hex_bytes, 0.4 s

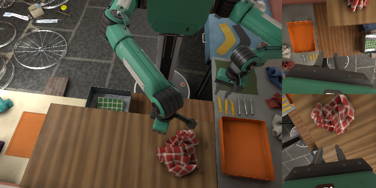R 72 722 245, 0 100 0, -32 0 -95, 43. L 352 777 412, -8 98 -16, -92 -1 38, 34. Base. Camera 1277, -1 88 47, 100 1 0

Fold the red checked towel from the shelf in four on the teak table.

84D8CC8C7805809DF990E801800801800800800B1A800800800
